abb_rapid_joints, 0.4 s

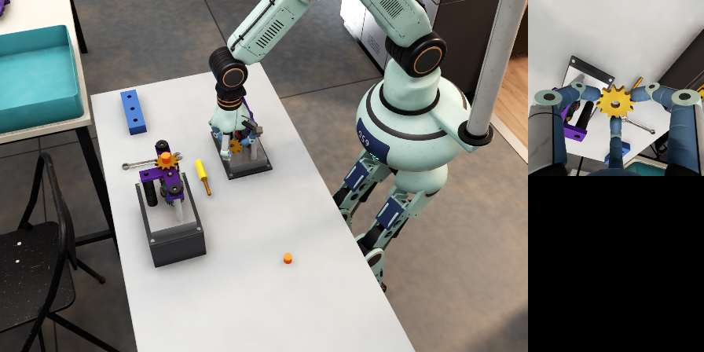R joints 7 25 101 2 45 3, 482 -60 146, 1 0 -100, 98 -19 1, 46, tips 0 -32 135, 27 15 133, -27 15 133. Torso joints 275. Base. Camera 899 843 1147, -33 -58 -75, -87 49 1
MoveAbsJ [7.1,25.4,101.3,1.7,45.1,2.8], vmax, fine, tool0;
g_MoveTo 46.0;
Set_thumb [0.0,-32.0,134.6];
Set_index [26.8,14.8,133.2];
Set_middle [-26.5,15.1,133.2];
Set_torso [274.8];
Set_base [0.0,0.0,0.0];

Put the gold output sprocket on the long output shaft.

MoveAbsJ [17.8,18.3,106.7,3.2,47.3,-8.8], vmax, fine, tool0;
g_MoveTo 31.0;
Set_thumb [0.0,-26.3,132.7];
Set_index [18.1,10.3,129.8];
Set_middle [-18.1,10.3,129.8];
Set_base [-0.1,0.0,0.0];
